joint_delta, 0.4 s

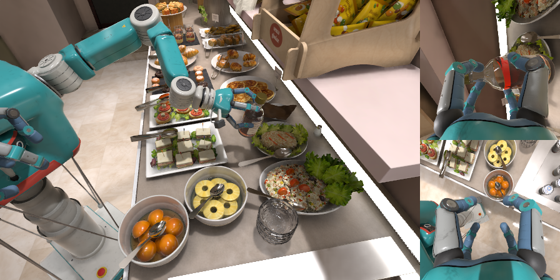R joints 134 38 -93 70 142 -75 126, 471 31 391, 8 42 -90, 38 -85 -37, 62, tips 0 -38 123, 38 0 123, 0 38 123, -38 0 123. L joints 98 86 -105 108 -156 67 -36, 605 518 216, 77 55 -32, 14 -65 -75, 55, tips 0 47 123, 23 0 120, 0 -22 120, -45 0 123. Torso joints 327. Camera 813 23 619, -43 56 -70, 83 56 -5

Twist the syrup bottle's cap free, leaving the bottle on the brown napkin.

R528482456472523494675501t500500500i500500500m500500500r500500500 L556462501618500528469485t500478496i490503496m495511496r531503492
